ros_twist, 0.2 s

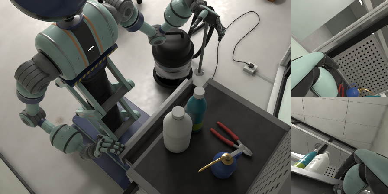R 403 -176 54, 89 45 8, -7 -3 100, 8, tips 14 34 124, 21 56 125, 5 58 123, -12 68 121. L 418 362 300, 41 -91 -2, -90 -41 13, 96, tips 15 12 123, 21 -106 124, 4 -106 125, -13 -107 122. Camera 782 -332 1080, -39 34 -86, 75 66 -8

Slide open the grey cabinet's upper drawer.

right_twist: {linear: {x: -0.241, y: 0.002, z: 0.001}, angular: {x: 0.00, y: 0.00, z: 0.00}}
right_gripper: {position: 0.000}
right_thumb: {thumb_x: 0.000, thumb_y: 0.000, thumb_z: 0.000}
right_index: {index_x: 0.000, index_y: 0.000, index_z: 0.000}
right_middle: {middle_x: 0.000, middle_y: 0.000, middle_z: 0.000}
right_ring: {ring_x: 0.000, ring_y: 0.000, ring_z: 0.000}
left_twist: {linear: {x: 0.000, y: 0.000, z: 0.000}, angular: {x: 0.00, y: 0.00, z: 0.00}}
left_gripper: {position: 0.096}
left_thumb: {thumb_x: 0.000, thumb_y: 0.000, thumb_z: 0.000}
left_index: {index_x: 0.000, index_y: 0.000, index_z: 0.000}
left_middle: {middle_x: 0.000, middle_y: 0.000, middle_z: 0.000}
left_ring: {ring_x: 0.000, ring_y: 0.000, ring_z: 0.000}
